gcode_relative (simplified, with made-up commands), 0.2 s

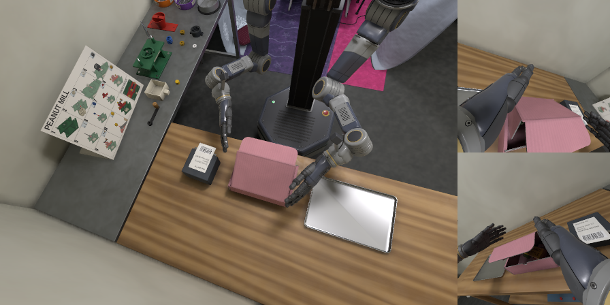R 515 -143 172, 23 91 -36, 97 -23 3, 29, tips 56 104 74, 26 143 97, 4 154 102, -18 145 97, -40 122 86. L 634 44 188, 7 -90 -43, -99 -11 7, 30, tips 55 -104 74, 26 -143 96, 4 -154 102, -18 -145 97, -40 -123 85. Base. Camera 886 52 1008, -30 -25 -92, -33 93 -14

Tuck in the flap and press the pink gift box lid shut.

T1 G91 G1 X-36.1 Y-2.1 Z-1.3 A-9.6 B-2.2 C5.6 S29.3
T2 G91 G1 X0.5 Y-7.1 Z-0.7 A9.7 B-0.2 C-7.7 S29.7
